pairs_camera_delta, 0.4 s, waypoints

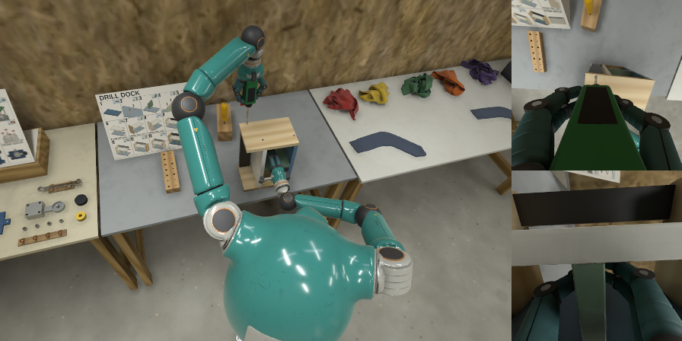R 59 -64 1394, -28 -79 55, 6 -59 -81, 9, tips 0 -15 145, 12 11 146, -12 11 146. L -24 -266 1183, -6 58 81, 95 -20 22, 35, tips 0 25 144, 12 -27 146, -12 -26 146. Base. Camera 1235, 7 -58 -81

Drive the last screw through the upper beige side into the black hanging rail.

R: position x=-1 y=+0 z=+0 rotation rx=+0.8 ry=+0.1 rz=-0.4 grip=-9 thumb thumb_x=+0 thumb_y=+40 thumb_z=-27 index index_x=+0 index_y=-34 index_z=-23 middle middle_x=+0 middle_y=-32 middle_z=-19 | L: position x=-2 y=+9 z=+15 rotation rx=-0.6 ry=+0.4 rz=+0.2 grip=-15 thumb thumb_x=+0 thumb_y=-43 thumb_z=-27 index index_x=+0 index_y=+37 index_z=-16 middle middle_x=+0 middle_y=+36 middle_z=-16 | base forward=+1 left=+0 turn_left=+0.0
